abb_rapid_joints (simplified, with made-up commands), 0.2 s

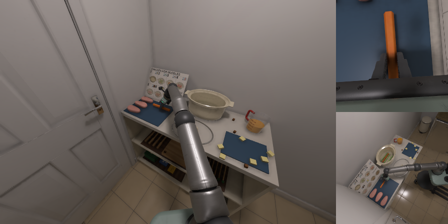R joints -6 68 -9 29 31 68 122, 827 126 45, 27 37 -89, 81 -59 0, 19. Torso joints 439. Base. Head -5 38. Camera 19 143 614, 78 -7 -62, -9 -100 0
MoveAbsJ [-5.7,67.9,-9.0,29.1,31.5,67.8,121.8], v10, fine, tool0;
g_MoveTo 19.4;
Set_torso [439.5];
Set_base [0.0,0.0,0.0];
Set_head [-5.0,38.1];

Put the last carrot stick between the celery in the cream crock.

MoveAbsJ [-4.9,60.5,-8.8,37.3,31.4,67.8,119.8], v300, fine, tool0;
g_MoveTo 16.5;
Set_head [-4.9,37.9];
